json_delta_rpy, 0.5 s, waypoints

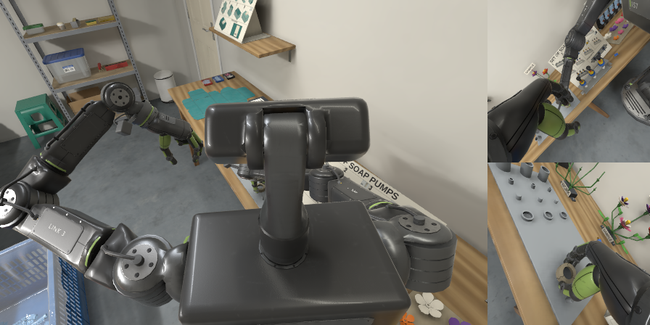R 608 16 35, 0 0 -100, 86 -51 0, 34, tips 16 25 124, 24 73 125, 6 75 125, -10 40 62, -21 40 56. L 379 221 405, 0 0 -100, -16 99 0, 41, tips 15 -19 124, 23 -75 126, 7 -75 126, -10 -41 66, -21 -39 59. Base. Camera -184 35 849, 76 4 -65, -3 -100 -9

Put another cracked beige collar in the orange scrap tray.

{"right": {"position": {"x": 0.7, "y": -0.7, "z": 111.9}, "grip": 0.20, "thumb": {"thumb_x": 1.7, "thumb_y": 20.3, "thumb_z": -5.7}, "index": {"index_x": -1.4, "index_y": -12.5, "index_z": -2.8}, "middle": {"middle_x": -0.2, "middle_y": -12.6, "middle_z": -3.7}, "ring": {"ring_x": 0.1, "ring_y": 0.4, "ring_z": -4.3}, "little": {"little_x": -0.4, "little_y": 1.0, "little_z": -3.5}}, "left": {"position": {"x": -0.2, "y": -0.3, "z": 0.1}, "grip": 0.42, "thumb": {"thumb_x": 0.0, "thumb_y": -0.1, "thumb_z": 0.0}, "index": {"index_x": 0.2, "index_y": -0.3, "index_z": 0.0}, "middle": {"middle_x": 0.0, "middle_y": 0.2, "middle_z": 0.0}, "ring": {"ring_x": 0.0, "ring_y": 0.0, "ring_z": -0.4}, "little": {"little_x": 0.2, "little_y": 0.0, "little_z": -0.3}}, "base": {"forward": 0.0, "left": -0.2, "turn_left": 0.0}}
